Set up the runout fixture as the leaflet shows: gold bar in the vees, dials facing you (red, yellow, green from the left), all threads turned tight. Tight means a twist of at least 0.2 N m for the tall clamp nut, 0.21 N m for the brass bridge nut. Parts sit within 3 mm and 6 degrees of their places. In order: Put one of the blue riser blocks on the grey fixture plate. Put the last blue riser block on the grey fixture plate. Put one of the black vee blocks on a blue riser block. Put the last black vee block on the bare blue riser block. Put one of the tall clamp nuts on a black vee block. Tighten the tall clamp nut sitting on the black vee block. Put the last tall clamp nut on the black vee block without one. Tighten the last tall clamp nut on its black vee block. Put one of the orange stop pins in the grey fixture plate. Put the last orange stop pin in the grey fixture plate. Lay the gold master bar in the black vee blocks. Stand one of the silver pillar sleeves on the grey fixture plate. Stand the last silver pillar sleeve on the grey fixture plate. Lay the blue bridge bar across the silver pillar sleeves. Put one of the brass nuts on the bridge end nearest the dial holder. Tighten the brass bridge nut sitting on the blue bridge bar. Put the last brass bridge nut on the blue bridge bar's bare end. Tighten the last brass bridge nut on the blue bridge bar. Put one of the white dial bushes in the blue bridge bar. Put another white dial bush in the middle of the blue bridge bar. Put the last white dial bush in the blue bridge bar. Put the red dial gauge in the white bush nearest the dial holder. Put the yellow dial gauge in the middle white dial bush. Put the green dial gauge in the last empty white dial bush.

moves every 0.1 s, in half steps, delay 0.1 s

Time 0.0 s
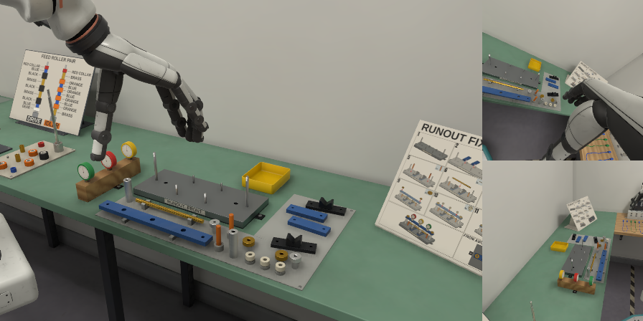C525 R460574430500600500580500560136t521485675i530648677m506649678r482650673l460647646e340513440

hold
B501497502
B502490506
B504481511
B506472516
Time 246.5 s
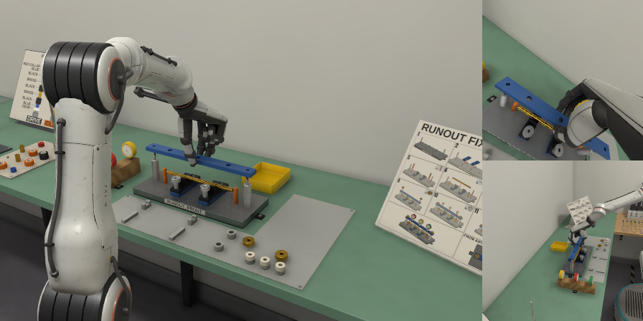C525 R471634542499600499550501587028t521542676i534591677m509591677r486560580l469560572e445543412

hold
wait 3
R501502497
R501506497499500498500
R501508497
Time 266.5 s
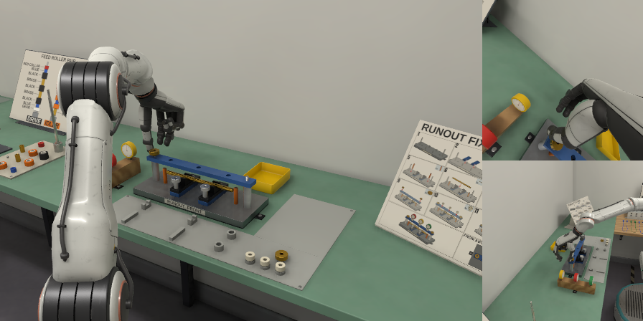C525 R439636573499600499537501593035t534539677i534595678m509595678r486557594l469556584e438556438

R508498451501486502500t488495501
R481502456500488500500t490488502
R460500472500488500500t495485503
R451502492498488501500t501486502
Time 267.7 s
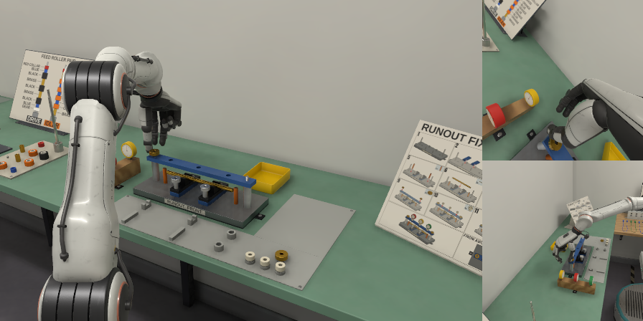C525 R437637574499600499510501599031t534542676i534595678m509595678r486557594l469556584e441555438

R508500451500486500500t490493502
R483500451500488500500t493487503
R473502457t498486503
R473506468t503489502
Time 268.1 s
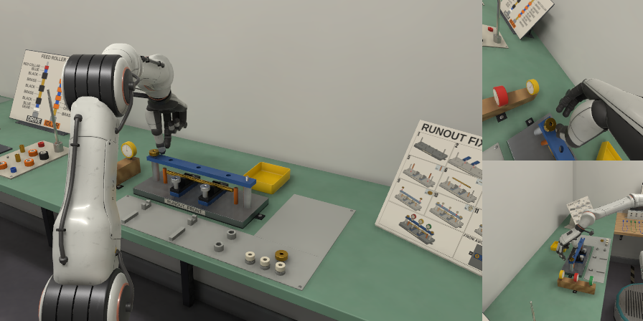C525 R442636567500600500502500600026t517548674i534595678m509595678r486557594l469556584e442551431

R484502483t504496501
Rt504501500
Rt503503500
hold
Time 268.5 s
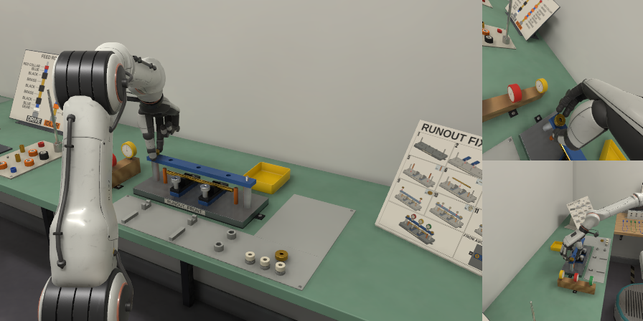C525 R437637561500600499500501600038t519535677i534595678m509595678r486557594l469556584e441549427

R500498500
R491496508501498502500
R481496521
R477498532
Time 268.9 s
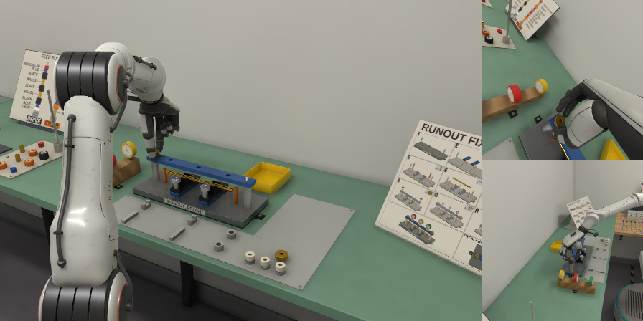C525 R436637562499600499500501600036t521538677i534595678m509595678r486557594l469556584e441549428

R480498539
R499496544t500507498
R522496541t498509498
R543496525t496509498
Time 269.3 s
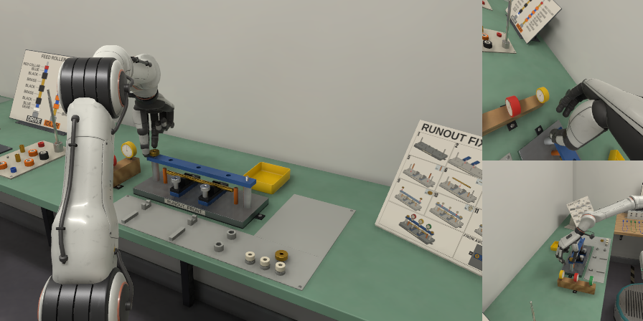C525 R431637569499600498500502600042t524532678i534595678m509595678r486557594l469556584e440554436

R554496503t492506499
R547498478t491500500
R528500460t496497500
R504496453t498496501
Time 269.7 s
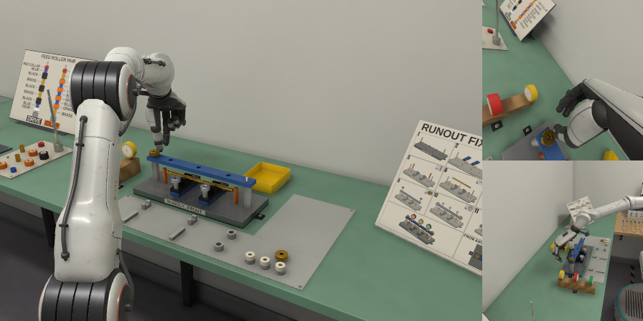C525 R441637572499600499500501600029t520544675i534595678m509595678r486557594l469556584e443555437

R486498452t500495501
R474500459t502495501
R472500471t504497501
R485498485t503498501
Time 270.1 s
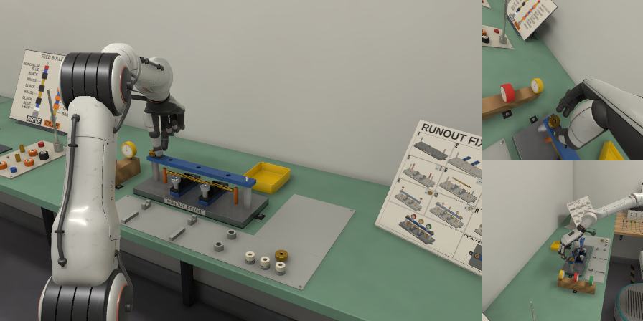C525 R439637563499600500500500600035t518539676i534595678m509595678r486557594l469556584e442550429

Rt502500500
hold
Rt501501500
Rt501503500i500498500m500498500
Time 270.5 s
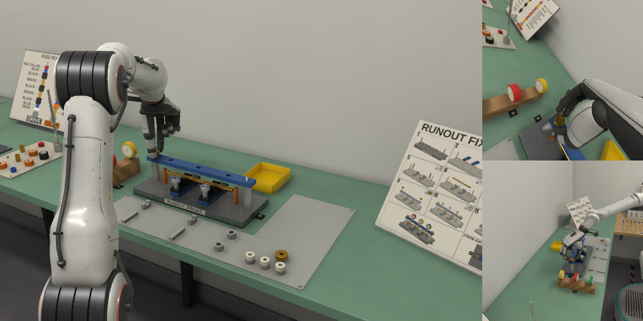C525 R437637561499600499500501600036t521538676i534595678m509595678r486557594l469556584e442549427

Rt500505500i500496500m500495500
Rt500505500i500496500
Rt500504500i500496500m500495500
Rt500499500i500496500m500495500
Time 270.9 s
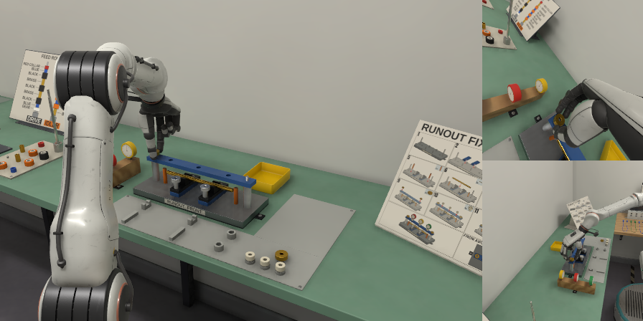C525 R437637561499600499500501600028t521542677i534591678m509591678r486557594l469556584e442549428

Ri500495500m500495500
R498498496t501507498i499498499m500498499
Rt502521494i498492497m499492496r500500496l501500497
R500498496t503533489i497486495m499486493
Rt504535487i497482494m499484492r500500496l501501496
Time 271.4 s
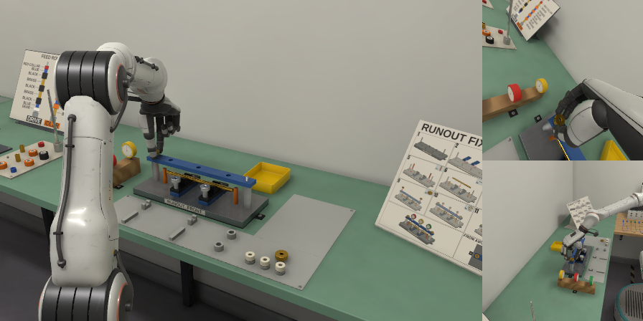C525 R437637561499600499500501600023t521544676i534589678m509587678r486557593l470556583e442549428

R499496498500502500500m499484493r500500496l501501496
R499496498500512500500i497482494r500500496
R497496499500522500500r500501496l500501497
R497496499500528500500m500486494r500501496l500501497
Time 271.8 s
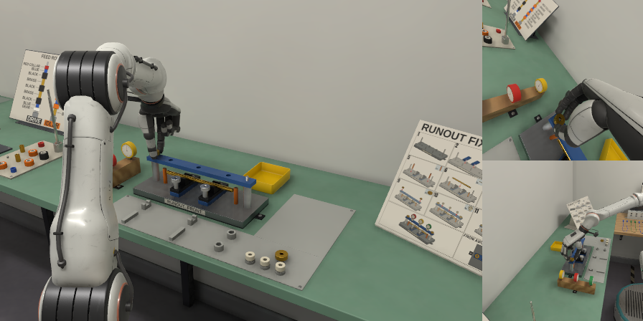C525 R437637561499600499503501600020t520546676i534588678m508585677r486557587l470557578e441549427

R499496498500528500500
R497496499499528498500t505534487r499501496l500501497
R497496499499528498500
R497496499500528500500
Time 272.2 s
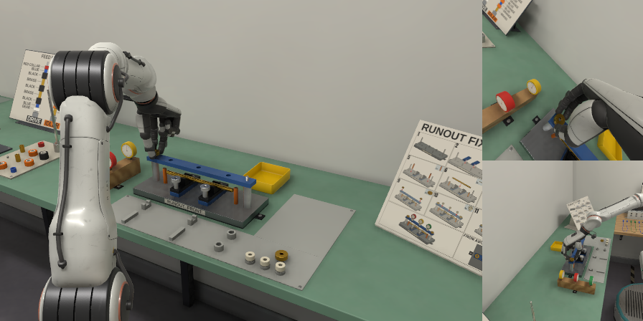C525 R437637561499600499524501597020t520545676i534588678m508585677r486558583l470558575e439549427

R499496498502528499500t506534487r500502498l500501498
R499496498501528497500
R497496499499530498500
R497496499500530500500
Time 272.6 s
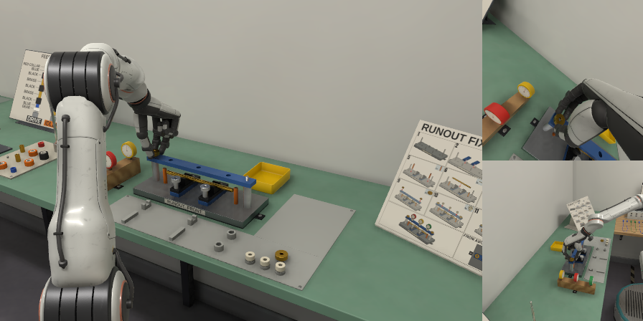C525 R437637561499600500542501591020t519546676i534588678m508585677r486559580l469560572e437549428

R497496499500528500500
R497496499500528500500
R497496499500528500500
R497496499499528498500
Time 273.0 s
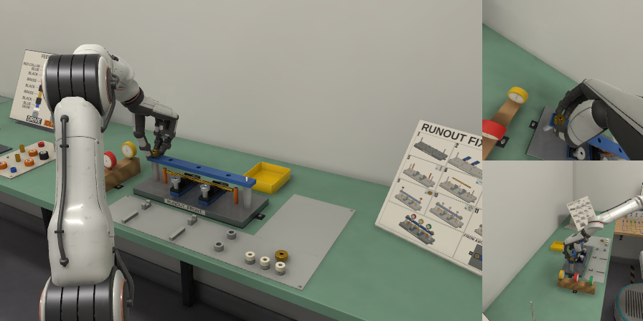C525 R437637561499600500563501578020t519546676i534588678m508586677r486560580l469560572e435551431

R498496501499528498500
R500496500500528500500
R500496500500528500500
R498496501498528501500
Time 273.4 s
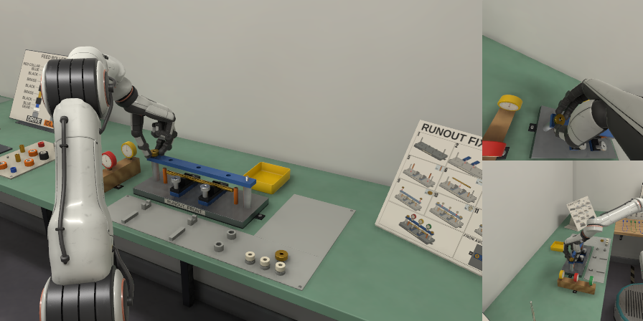C525 R437637561499600500578501562020t519546676i534588678m508586677r486560580l469560572e432554436

R498496501498526501500t505526491i498486495m500489495r500501500
R500496500500516500500t502509498i499495499m500496499
Rt500499500i500501500m499500500r500499500
Rt501499500i500502500m500501500r500499500
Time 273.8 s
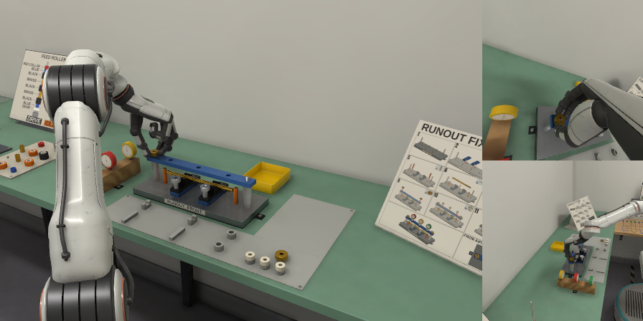C525 R436637561499600500588501548021t519545676i534588678m508587677r486561580l469560572e431557440

R499498498t501499500i500502500m500501500
Rt501499500i500502500m501502500
Rt501496500i500505500m500505500r500500502l500499502
Rt502495500m501506499r500499503l501496504
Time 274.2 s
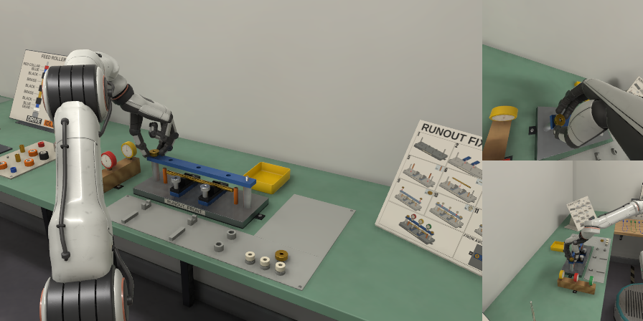C525 R436637561499600500588501548027t519542676i534591678m508590678r486560580l469560572e430558440

Rt502497500i500502500m501505500r500498508l500498506
Rl501497505
R501498497500498500500m500500501l501499507
R501498497500486500500r499500503l501499506
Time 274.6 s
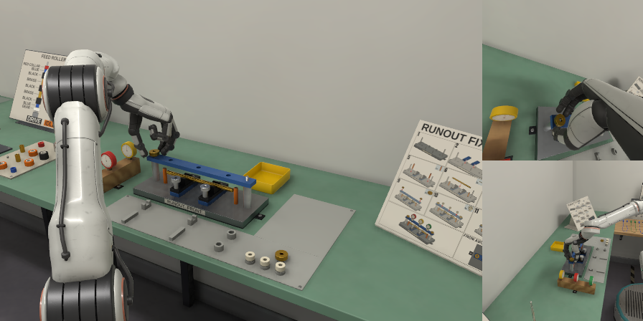C525 R436637562499600500588501548035t521538676i534594678m509595678r486558588l469556579e430558440

R501498497500472500500r499500503l500501504
R502496495500466500500r500500503l500500502
R503496497502466499500r500500503
R501496497503464501500
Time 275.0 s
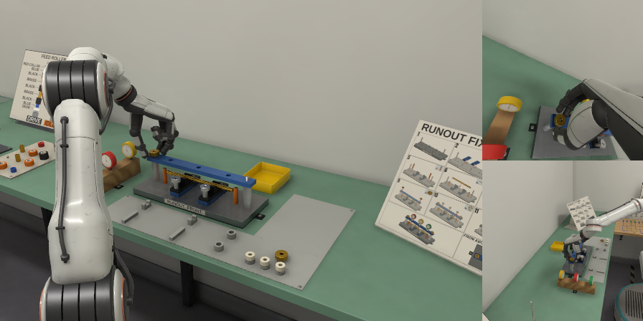C525 R436637561499600499578501562035t521538676i534594678m509594678r486558591l469556584e432555437

R500498496501464502500r500500502
R503496497501466502500
R503496497503466501500
R501496497503464501500
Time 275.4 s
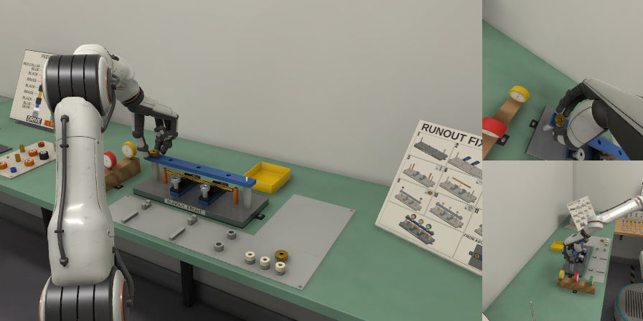C525 R436637561499600499556501583035t521538676i534594678m509594678r486557594l469555584e435551431

R501496497501464502500
R501496497501464502500
R503498497501466502500
R503496497501466502500
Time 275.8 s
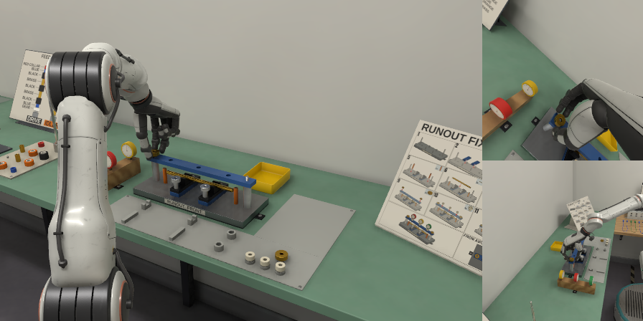C525 R436637561500600498531502595035t521538676i534594678m509594678r486557594l469555584e438549428

R503496497501466502500
R501496497501466502500
R504498498501468502500
R502498499501480502500
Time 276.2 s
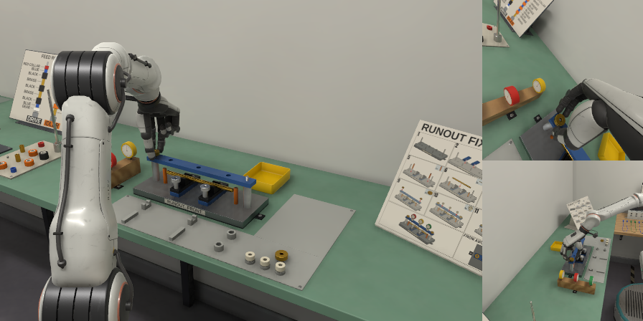C525 R437637561500600498505502600035t521538676i534594678m509594678r486557594l469555584e440549428

hold
hold
Rt500501501i500498501m500497500
Rt500504501i500496501m500494500
